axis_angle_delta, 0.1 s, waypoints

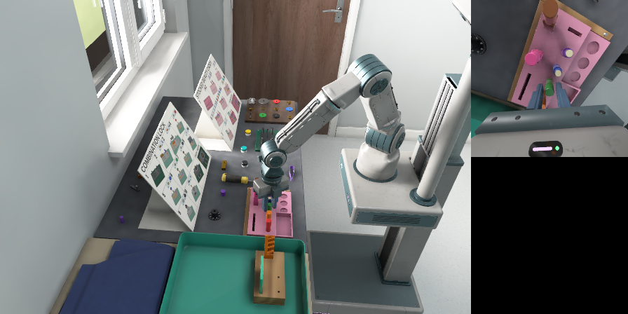R 464 248 67, 0 0 -100, -86 -50 -1, 25. Base. Camera 492 1189 1005, 7 -79 -61, -100 -9 0

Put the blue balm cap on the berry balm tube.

position: 0.0 -0.2 1.8; rotation: 0.06 0.02 -1.00 0.6
base: 0.0 0.0 0.0
